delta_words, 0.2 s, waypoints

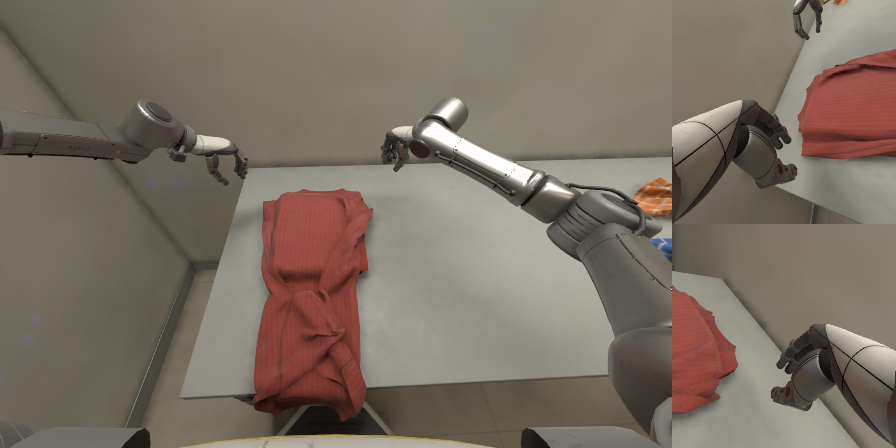R 175 468 657, -5 100 9, -44 -10 89, 29, tips 15 28 134, 24 73 136, 6 74 135, -11 75 131. L -301 468 586, 4 100 3, -74 5 -67, 33, tips 15 -26 134, 25 -75 135, 6 -75 135, -11 -75 132. Base. Head 0 49. Camera 1445, 0 76 65, 100 0 0

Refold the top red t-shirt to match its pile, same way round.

R right 1 up 1 near 2 ccw 1t500500500i500500500m500500500r500499500 L right 1 up 1 near 1 tipaway 0 open 1t500500500i500500501m500499500r500500500 B509502500 E500500
